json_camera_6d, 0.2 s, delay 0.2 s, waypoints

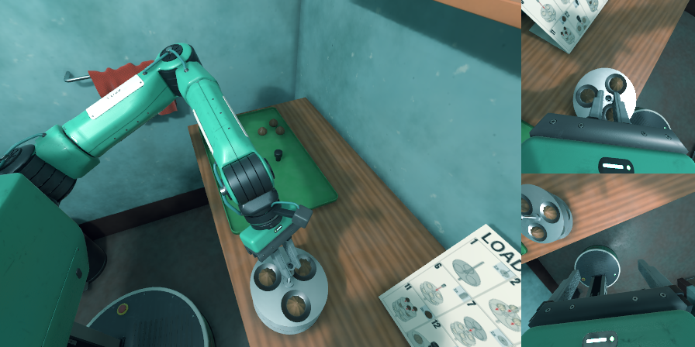R -46 296 280, 4 67 74, 16 73 -66, 110. L 59 186 509, 39 85 37, -74 52 -43, 17. Base. Camera 706, -4 -67 -74
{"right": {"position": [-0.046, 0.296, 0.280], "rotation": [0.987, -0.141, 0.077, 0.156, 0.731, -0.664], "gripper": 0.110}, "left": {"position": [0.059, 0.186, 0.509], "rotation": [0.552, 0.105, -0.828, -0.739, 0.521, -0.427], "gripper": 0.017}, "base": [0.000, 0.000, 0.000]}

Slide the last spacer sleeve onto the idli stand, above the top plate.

{"right": {"position": [-0.046, 0.296, 0.280], "rotation": [0.987, -0.142, 0.076, 0.156, 0.731, -0.664], "gripper": 0.110}, "left": {"position": [0.059, 0.190, 0.514], "rotation": [0.551, 0.105, -0.828, -0.739, 0.521, -0.426], "gripper": 0.011}, "base": [0.000, 0.000, 0.000]}
